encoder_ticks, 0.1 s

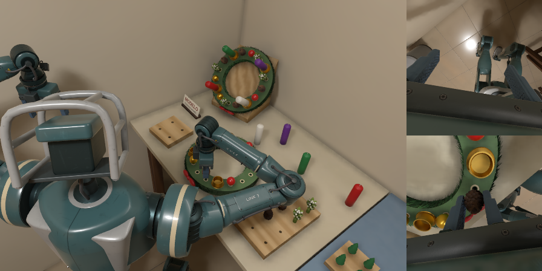R joints 83 60 -69 128 -83 105 -32, 347 -230 879, 0 -1 -100, -98 -18 1, 29. L joints -4 126 40 113 -43 102 -138, 302 286 1084, 0 0 -100, 0 -100 0, 110. Torso joints 251. Base. Camera -351 -334 1716, 72 12 -68, 19 -98 2
2994,2733,1261,3503,1098,3239,1678,29,2004,3481,2501,3333,1563,3204,483,110,251,0,0,2048

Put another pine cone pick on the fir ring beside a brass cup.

2989,2737,1259,3507,1093,3234,1676,27,2004,3481,2501,3333,1563,3204,483,110,251,0,0,2048
